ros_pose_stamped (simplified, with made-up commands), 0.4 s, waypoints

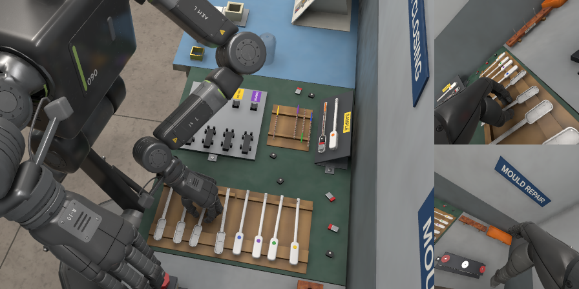R 311 -384 494, 0 0 -100, 100 0 0, 96, tips 15 -12 123, 21 106 124, 4 106 125, -13 107 122, -28 104 102. L 281 -43 20, 4 0 -100, -99 -9 -4, 15, tips 15 -32 124, 23 -61 126, 6 -62 125, -10 -40 66, -22 -39 60. Base. Camera 532 -590 1102, -22 56 -80, 93 36 0
right_pose: {position: {x: 0.3109, y: -0.3836, z: 0.4937}, orientation: {x: -0.707, y: -0.707, z: -0.001, w: 0.001}}
right_gripper: {position: 0.0960}
right_thumb: {thumb_x: 0.0149, thumb_y: -0.0120, thumb_z: 0.1231}
right_index: {index_x: 0.0211, index_y: 0.1056, index_z: 0.1242}
right_middle: {middle_x: 0.0039, middle_y: 0.1063, middle_z: 0.1253}
right_ring: {ring_x: -0.0125, ring_y: 0.1067, ring_z: 0.1216}
right_little: {little_x: -0.0282, little_y: 0.1044, little_z: 0.1022}
left_pose: {position: {x: 0.2811, y: -0.0428, z: 0.0198}, orientation: {x: -0.739, y: 0.673, z: -0.014, w: 0.016}}
left_gripper: {position: 0.0146}
left_thumb: {thumb_x: 0.0148, thumb_y: -0.0318, thumb_z: 0.1244}
left_index: {index_x: 0.0233, index_y: -0.0612, index_z: 0.1257}
left_middle: {middle_x: 0.0062, middle_y: -0.0617, middle_z: 0.1253}
left_ring: {ring_x: -0.0098, ring_y: -0.0401, ring_z: 0.0659}
left_little: {little_x: -0.0217, little_y: -0.0389, little_z: 0.0596}
base: {forward: 0.0000, left: 0.0000, turn_left: 0.000}

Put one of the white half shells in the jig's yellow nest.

right_pose: {position: {x: 0.3111, y: -0.3835, z: 0.4937}, orientation: {x: -0.707, y: -0.707, z: -0.001, w: 0.002}}
left_pose: {position: {x: 0.2815, y: -0.0424, z: 0.0192}, orientation: {x: -0.739, y: 0.673, z: -0.014, w: 0.016}}
left_gripper: {position: 0.0021}
left_thumb: {thumb_x: 0.0148, thumb_y: -0.0378, thumb_z: 0.1244}
left_index: {index_x: 0.0233, index_y: -0.0534, index_z: 0.1258}
left_middle: {middle_x: 0.0062, middle_y: -0.0553, middle_z: 0.1254}
left_ring: {ring_x: -0.0099, ring_y: -0.0402, ring_z: 0.0652}
left_little: {little_x: -0.0207, little_y: -0.0386, little_z: 0.0592}
base: {forward: -0.0001, left: 0.0000, turn_left: 0.000}
